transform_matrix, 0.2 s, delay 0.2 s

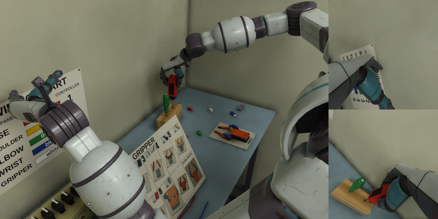R 740 -454 220, 4 -21 -98, 99 15 0, 36, tips 22 29 153, 29 85 154, 6 85 155. L 781 247 497, 64 -77 9, -72 -55 43, 119, tips 21 14 152, 30 -130 154, 6 -130 154. Base. Camera 83 677 868, 45 -72 -52, -85 -53 0
right matrix: -0.149 0.988 0.036 0.740 0.965 0.153 -0.211 -0.454 -0.214 0.004 -0.977 0.220; gripper: 0.036; thumb: 0.022 0.029 0.153; index: 0.029 0.085 0.154; middle: 0.006 0.085 0.155
left matrix: 0.278 -0.719 0.637 0.781 0.336 -0.548 -0.766 0.247 0.900 0.427 0.090 0.497; gripper: 0.119; thumb: 0.021 0.014 0.152; index: 0.030 -0.130 0.154; middle: 0.006 -0.130 0.154
base: 0.000 0.000 0.000

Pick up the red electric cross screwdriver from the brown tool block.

right matrix: -0.181 0.982 0.043 0.734 0.960 0.186 -0.209 -0.454 -0.214 0.004 -0.977 0.281; gripper: 0.021; thumb: 0.025 0.064 0.142; index: 0.029 0.063 0.147; middle: 0.007 0.072 0.150
left matrix: 0.278 -0.719 0.637 0.781 0.336 -0.548 -0.766 0.247 0.900 0.427 0.089 0.496; thumb: 0.021 0.013 0.152
